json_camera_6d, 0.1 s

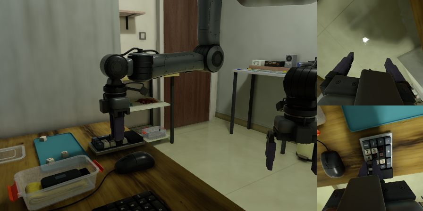R -126 90 718, 1 97 24, -52 -21 83, 17. L 332 150 580, 1 97 24, -97 -5 23, 94. Base. Camera 308, -1 -97 -24
{"right": {"position": [-0.126, 0.090, 0.718], "rotation": [-0.856, 0.130, -0.500, -0.517, -0.206, 0.831], "gripper": 0.017}, "left": {"position": [0.332, 0.150, 0.580], "rotation": [-0.233, 0.236, -0.943, -0.972, -0.049, 0.228], "gripper": 0.094}, "base": [0.000, 0.000, 0.000]}

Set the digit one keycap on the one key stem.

{"right": {"position": [-0.126, 0.093, 0.719], "rotation": [-0.856, 0.131, -0.500, -0.517, -0.206, 0.831], "gripper": 0.012}, "left": {"position": [0.332, 0.151, 0.580], "rotation": [-0.233, 0.236, -0.943, -0.972, -0.049, 0.228], "gripper": 0.094}, "base": [0.000, 0.000, 0.000]}
